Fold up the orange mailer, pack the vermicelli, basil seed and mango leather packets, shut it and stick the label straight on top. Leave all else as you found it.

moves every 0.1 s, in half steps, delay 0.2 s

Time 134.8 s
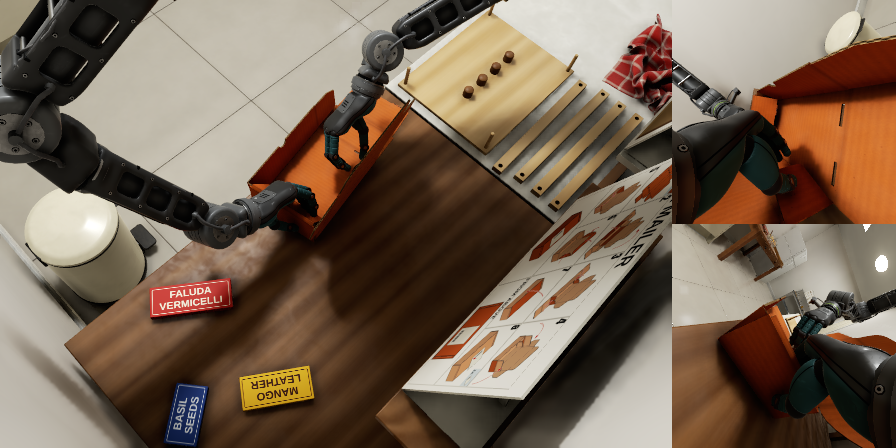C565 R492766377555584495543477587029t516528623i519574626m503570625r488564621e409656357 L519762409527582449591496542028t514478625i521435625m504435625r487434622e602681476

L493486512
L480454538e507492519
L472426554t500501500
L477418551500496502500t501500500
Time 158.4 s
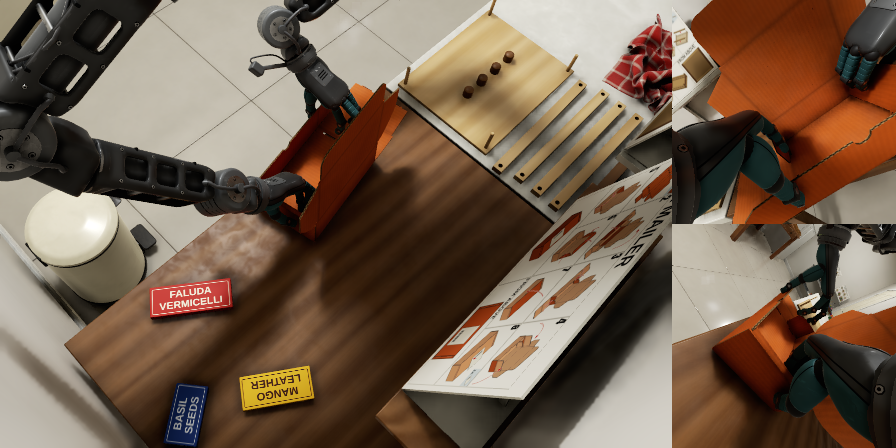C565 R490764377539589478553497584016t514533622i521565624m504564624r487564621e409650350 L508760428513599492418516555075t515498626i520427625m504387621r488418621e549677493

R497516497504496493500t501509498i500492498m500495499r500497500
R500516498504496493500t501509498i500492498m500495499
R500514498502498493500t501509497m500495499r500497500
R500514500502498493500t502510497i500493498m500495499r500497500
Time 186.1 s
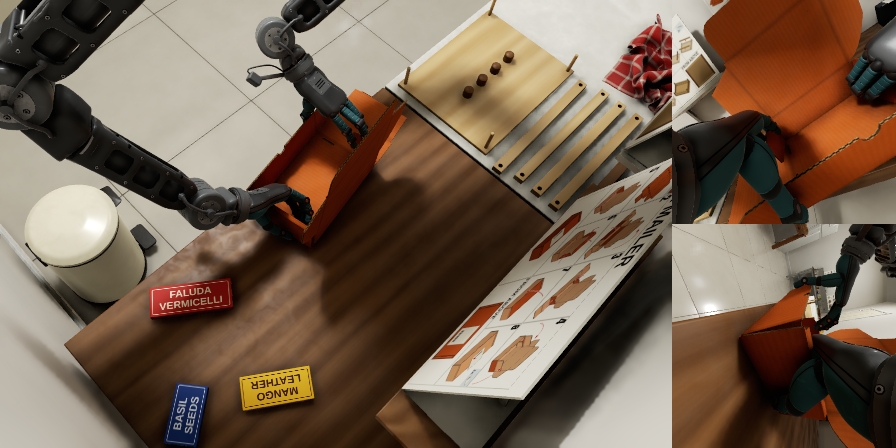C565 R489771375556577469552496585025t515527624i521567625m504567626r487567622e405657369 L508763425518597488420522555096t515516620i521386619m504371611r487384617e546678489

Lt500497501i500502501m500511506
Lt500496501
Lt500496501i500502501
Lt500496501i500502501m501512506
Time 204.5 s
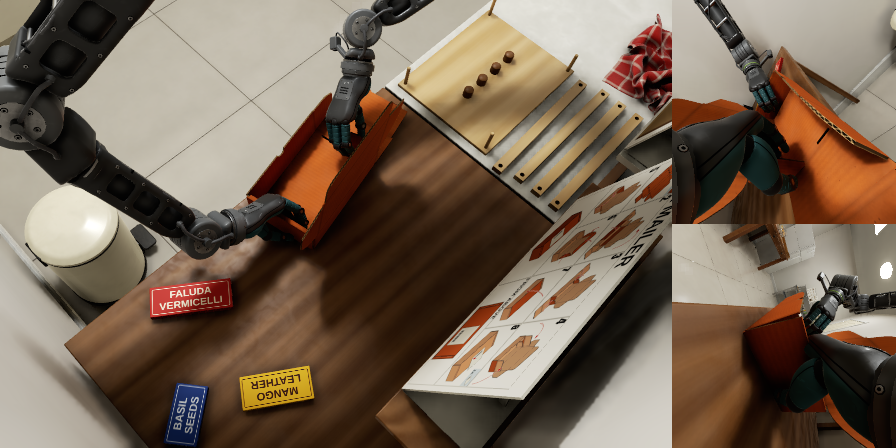C565 R489771372562577486544481588005t515537623i521557624m504557624r487557622e409659363 L518758419535588467559507581042t515481625i521425626m504424625r488424622e591678492

L462476497490472517500
L462484497488470519500
L462486497488468519500
L462488495488468519500
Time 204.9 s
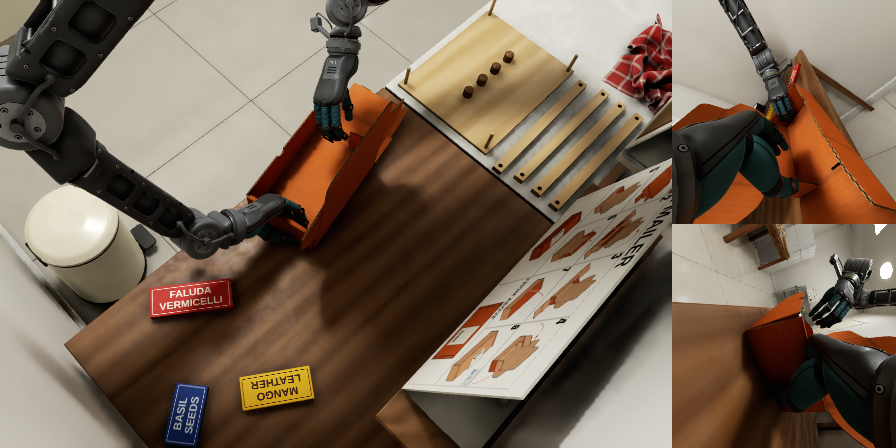C565 R489771372562577486544481588005t515537623i521557624m504557624r487557622e409659363 L510749420530590467541519589045t515483625i521423626m504423625r488423622e584678495

L460488495488468519500
L462488495488470519500
L460486497490470519500
L462486497490468519500
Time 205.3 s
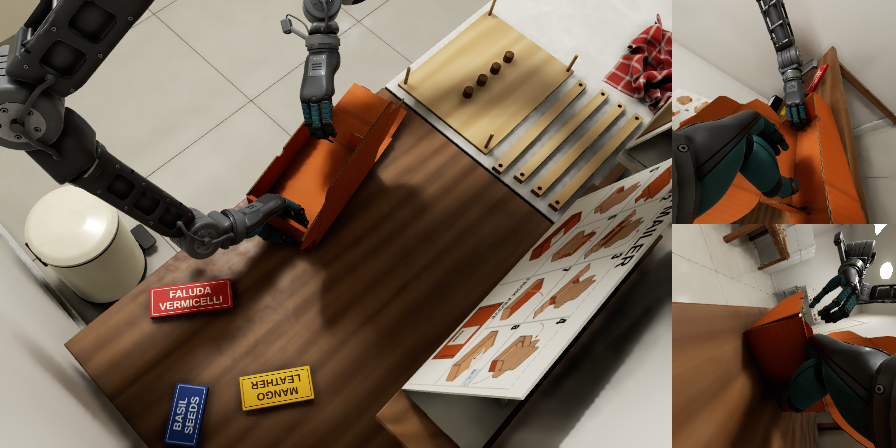C565 R489771372562577486544481588005t515537623i521557624m504557624r487557622e409659363 L502747418526591466519529594045t515483625i521423626m504423625r488423622e573680494

L460488497488468519500
L462488495488468519500
R499520504 L462488495488468519500
R499518504 L462490495490470519500
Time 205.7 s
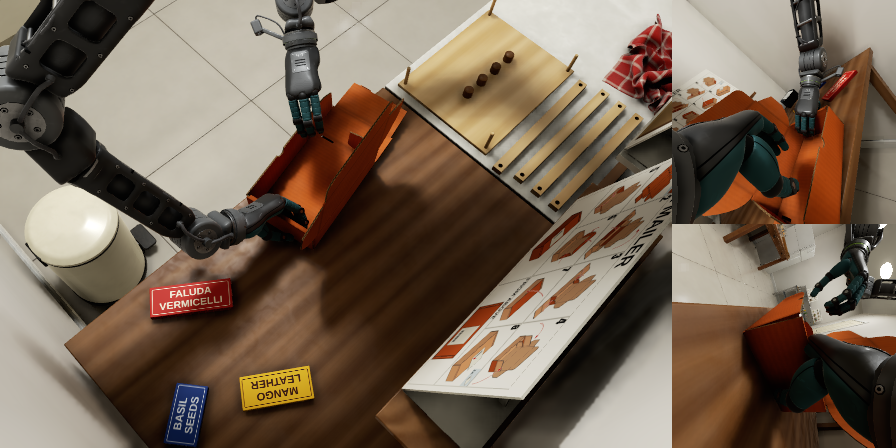C565 R489771372562577486544481588005t515537623i521557624m504557624r487557622e409659363 L493744417520591464490539592045t515483625i521423626m504423625r488423622e561680493

L465506492492474516500
R501516504 L468524485493480512500
L476552479496488507500
L488570476
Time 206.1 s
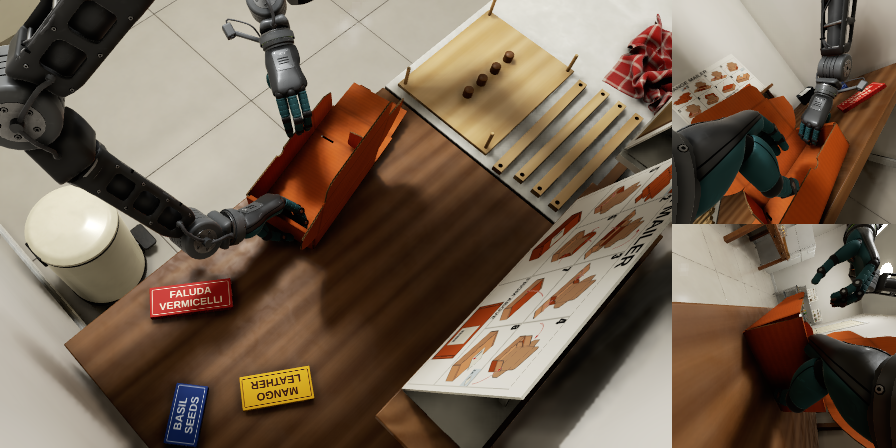C565 R489771372563577486543481588005t516537623i521557624m504558624r487557622e408659363 L486744415517591461470542586045t515483625i521423626m504423625r488423622e549679488

L504562481
L513540486
L517520494
L517508494
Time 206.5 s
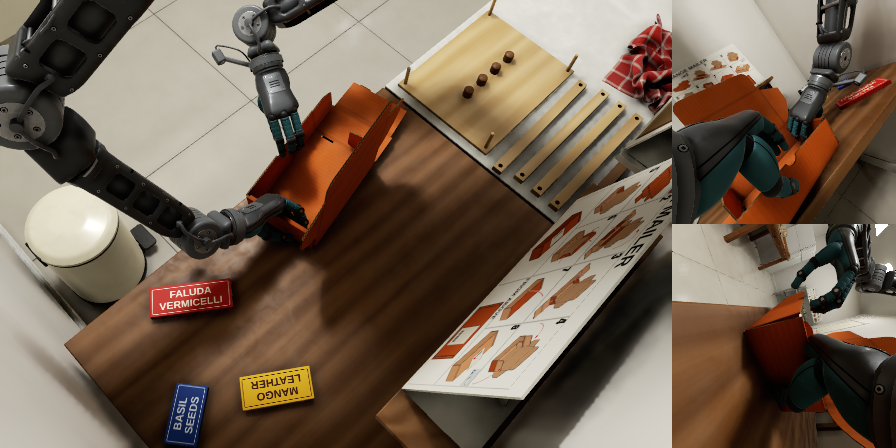C565 R489771372563576486543481588005t516537623i521557624m504558624r487557622e408659364 L484756410516590460467543584045t515483625i521423626m504423625r488423622e544681480

L517502492
L515500492
L510500498
hold
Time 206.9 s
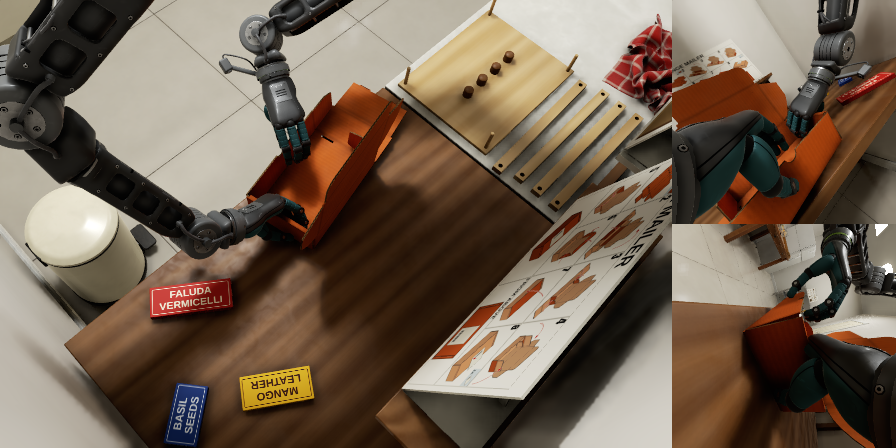C565 R489771372563576486543481588005t516537623i521557624m504558624r487558622e408659364 L487757408516590460467543584045t515483625i521423626m504423625r488423622e546682480

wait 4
L503502503
hold
hold
Lt499499499
hold
Rt501516494i500492497m500497499r501497499 L499500506
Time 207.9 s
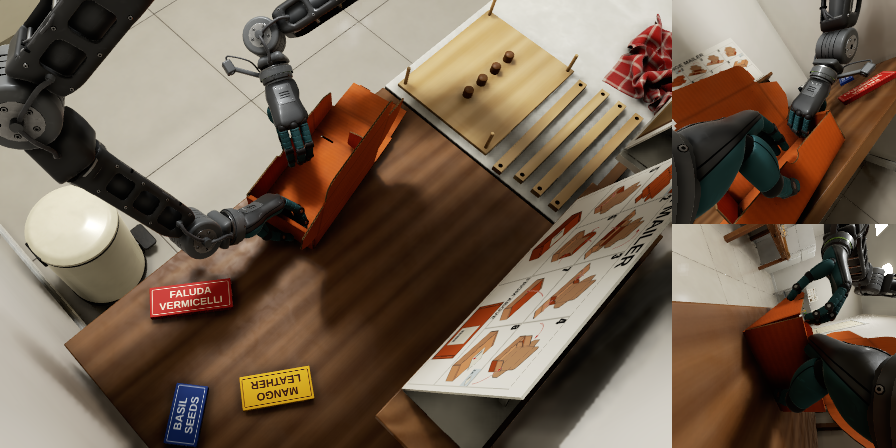C565 R489771372563576485543481588005t516537623i521557624m504558624r487558622e408659364 L488757408516590460467543584045t516484624i521423626m504423625r488423622e547682480

R501516506488498495500t503528486i499485493m500493496r501495498 L489500523500498500500
R501516506483498498500t504533483i499482492m501491496 L484500545t498499500
R501516506481498498500t504534482i499481491m501490496 L501502572495496497500t500500501
R501516506483500498500i500480491 L530506589490494494500
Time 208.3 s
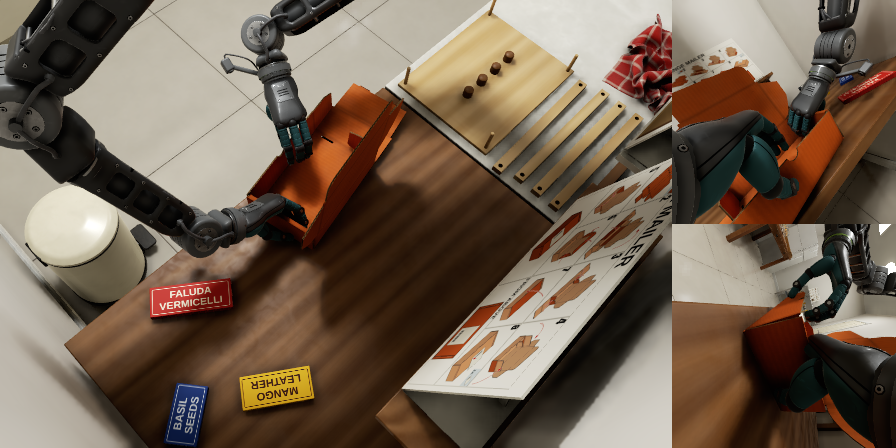C565 R489771372561577483543485589004t516538622i520557624m504557624r488557621e408658363 L486757412516590460466543584045t515483624i521423626m504423625r488423622e545681481

R501516504486500495500 L547506600486494495500
Rm500490495 L551510599486494495500
L551524592490496494500
L552532578
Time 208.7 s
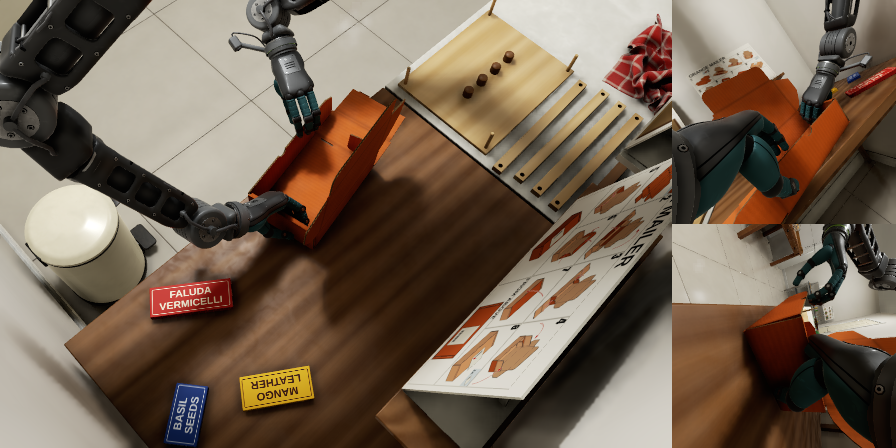C565 R489771372559578479544491589003t516539622i519557624m505557624r488557621e407657363 L494758430521586454464551578045t515483625i521423626m504423625r488423622e549679488

L562526543498508499500
L564514507500518500500i500502499
L554506478500526500500
L536502469500532500500t500499500i500501500r500502500
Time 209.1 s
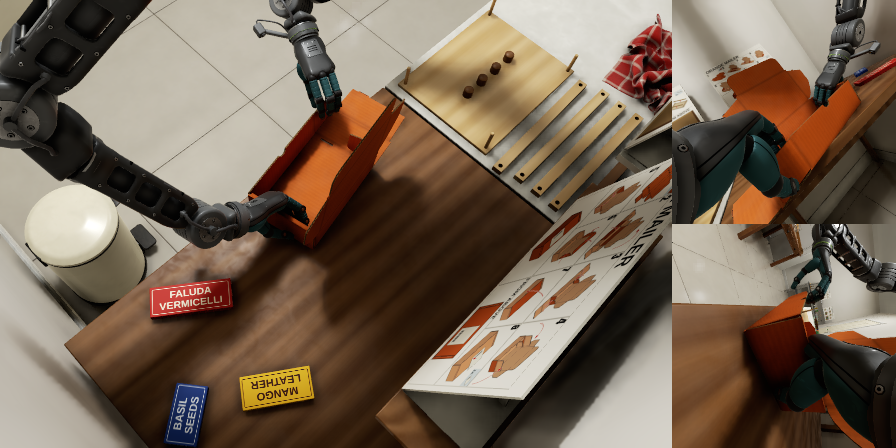C565 R489771372559578479544491589003t516539622i519557624m504557624r488557621e407657363 L506763439520585451469553579045t515483625i521423626m504423625r488423622e559680493

L523500466502536500500t500493499i500504500m500502500r500506500
L518500465502538500500t501485497i500508499m500504499e583506484
L510500465502538501500t502481496i500510498m500505499
L506502464504538501500t501491498i500503499m500502499
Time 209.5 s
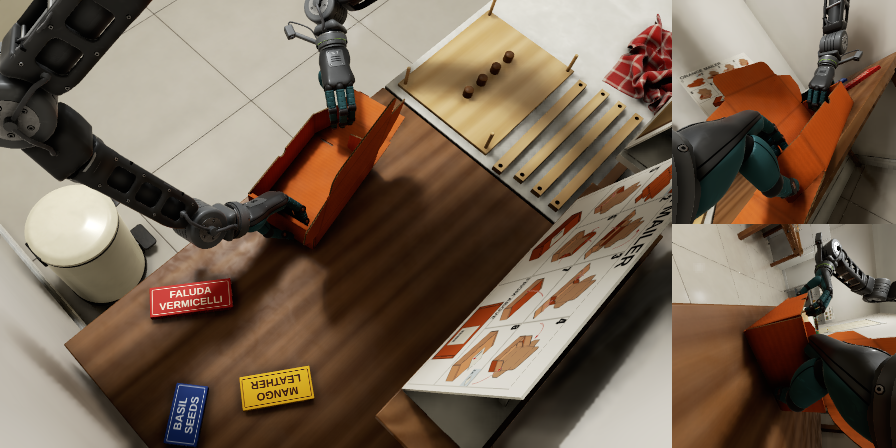C565 R489771372559578479544491590003t516539622i519557624m504557624r488557621e407657363 L511763431506585448492552585033t515476623i521429625m504426625r488428622e577681492

R501516504 L496502466506538501500t500498500i500501500m500502500r500504500
L491502465508538500500
L486504466508538500500
L480504468510536500500t500499500i500501500m500502500r500502500
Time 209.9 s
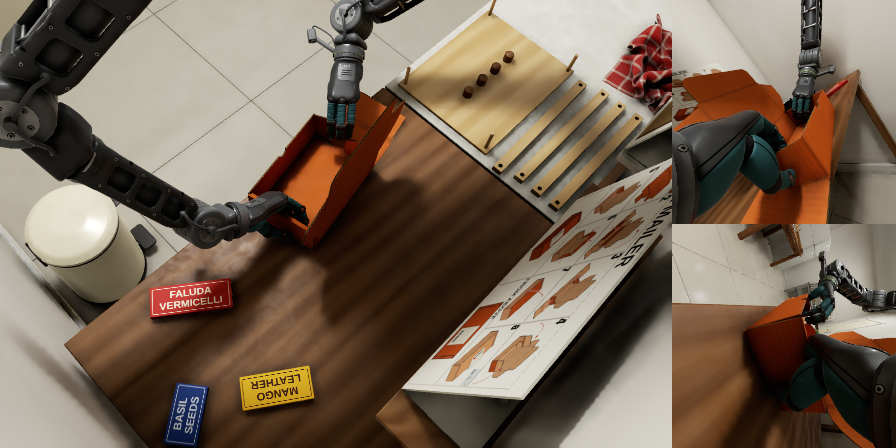C565 R489771372559578479544491589003t516539623i519557624m504557624r488557621e407657363 L510764425494587452513549587027t515472623i521432624m504428624r488432622e589681487

L465506467512534497500t500498500
L451506469514530497500
L433506477516520496500t501497500i500501500m500501500r500501500
L433504487513510495500t501496499i500502500m500501500r500501500
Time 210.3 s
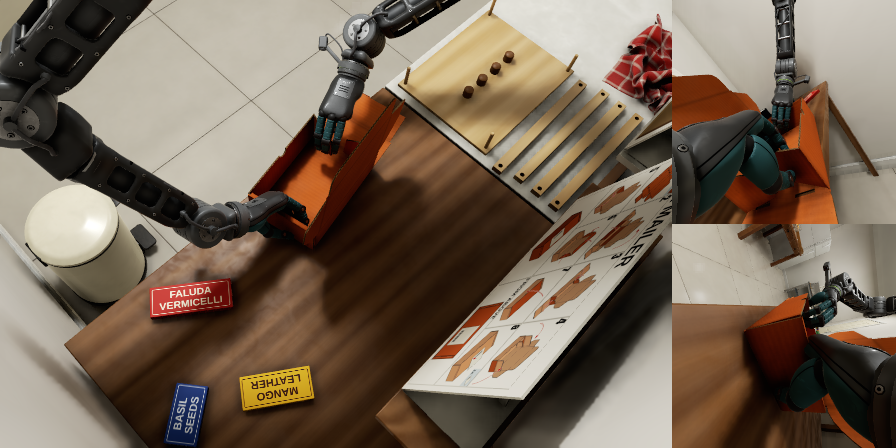C565 R489771372559578479544491589003t516539622i519557624m504557624r488557621e407657363 L503765418485591462534541584025t515471623i521433624m504430624r488434622e592682482

L456502498509504496500t501495499i500503500m500502500r500501500
Lt501494499i500504500m500503500r500501500
Lt501494499i500504500r500501500
R500500502500500500500 L500500502500500500500t501494499i500504500m500503500r500502500
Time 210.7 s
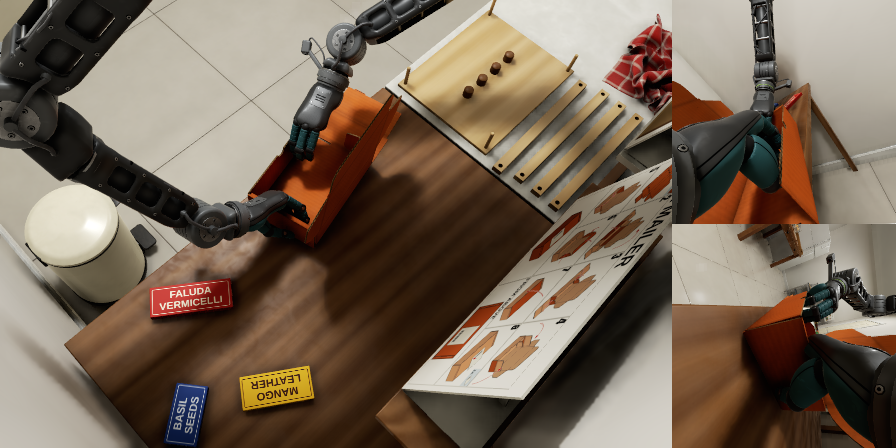C565 R489771372559578480543490590003t516539622i519557624m504557624r488558622e407657363 L494766417486594469540534585017t515466622i521436624m504432624r488435622e585684481

Lt501493498i500504499m500503499r500501500
Lt501493499i499505499m500504500
Lt501493498i499505498m500504499r500503500
Lt501494499i500505499r500504500
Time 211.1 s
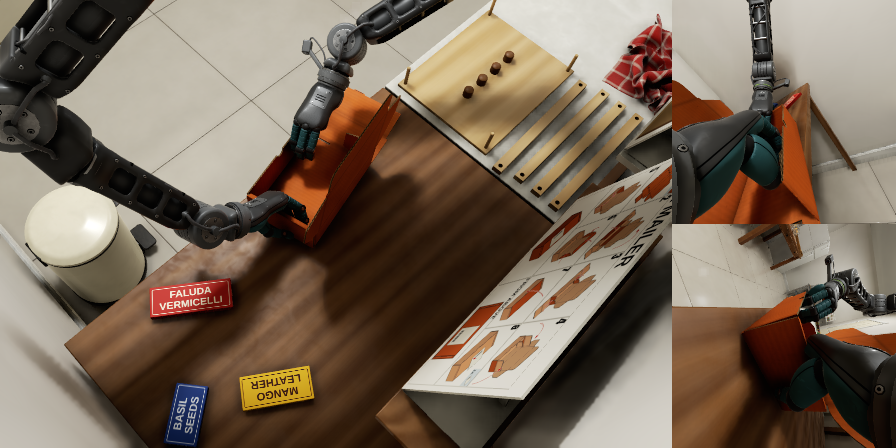C565 R489770372558579481543490590003t516539622i519557624m504557624r488558622e407657361 L494766417486594469540534585007t515460621i521440624m504436624r488436622e586684481

Lt501493498i500506498m500504499r500505500
R502508500494502493500 L498500500t501499500i500504499m500502500
R501514498489504488500 L496500499t500505502i500501500m500500501r500502500
R501514498 L496500501502498501500t500508503i500499501r500502500
